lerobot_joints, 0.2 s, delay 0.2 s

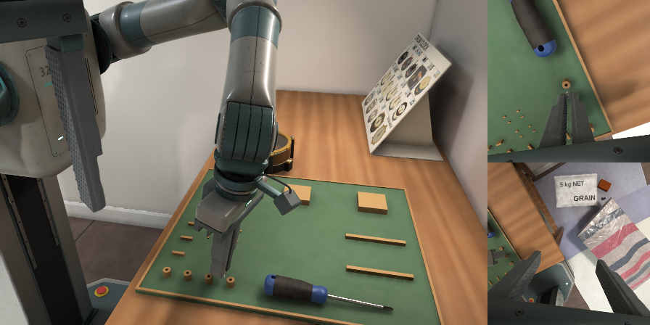R joints 150 71 -116 105 -63 115 -108, 428 -487 347, 0 0 -100, -58 -81 0, 92. L joints 109 -16 -117 78 -52 69 61, 483 -197 46, -18 6 -98, -29 -96 0, 8. Torso joints 619. Base. Camera 626 -665 508, -19 86 -48, 98 21 0
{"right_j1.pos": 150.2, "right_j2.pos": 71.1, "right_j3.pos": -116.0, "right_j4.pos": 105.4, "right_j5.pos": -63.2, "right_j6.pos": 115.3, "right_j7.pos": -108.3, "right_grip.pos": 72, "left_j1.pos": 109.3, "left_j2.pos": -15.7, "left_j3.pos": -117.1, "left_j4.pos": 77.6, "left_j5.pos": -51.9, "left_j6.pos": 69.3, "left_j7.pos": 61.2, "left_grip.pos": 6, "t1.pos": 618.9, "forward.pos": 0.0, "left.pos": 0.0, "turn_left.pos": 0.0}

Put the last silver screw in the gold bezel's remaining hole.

{"right_j1.pos": 150.2, "right_j2.pos": 71.0, "right_j3.pos": -116.0, "right_j4.pos": 105.4, "right_j5.pos": -63.2, "right_j6.pos": 115.2, "right_j7.pos": -108.2, "right_grip.pos": 72, "left_j1.pos": 116.7, "left_j2.pos": -8.2, "left_j3.pos": -114.1, "left_j4.pos": 86.0, "left_j5.pos": -47.6, "left_j6.pos": 70.5, "left_j7.pos": 68.5, "left_grip.pos": 0, "t1.pos": 618.9, "forward.pos": 0.0, "left.pos": -0.1, "turn_left.pos": 0.0}
